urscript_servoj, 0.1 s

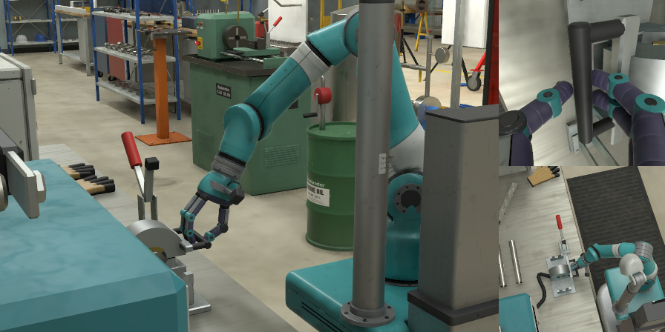R joints -61 9 126 27 28 -65, 199 358 968, 0 47 -88, 0 88 47, 12, tips 0 -14 122, 10 12 123, -10 13 123. Torso joints 525. Camera -982 846 1433, 86 -44 -25, -45 -89 -1
servoj([-1.0627, 0.1496, 2.1980, 0.4672, 0.4948, -1.1301])
rq_move(225)
set_thumb([0.000, -0.014, 0.122])
set_index([0.010, 0.012, 0.123])
set_middle([-0.010, 0.013, 0.123])
set_torso([0.525])

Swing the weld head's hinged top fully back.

servoj([-1.0656, 0.1537, 2.1955, 0.4687, 0.4918, -1.1281])
rq_move(246)
set_thumb([0.000, -0.010, 0.123])
set_index([0.010, 0.006, 0.123])
set_middle([-0.010, 0.008, 0.123])
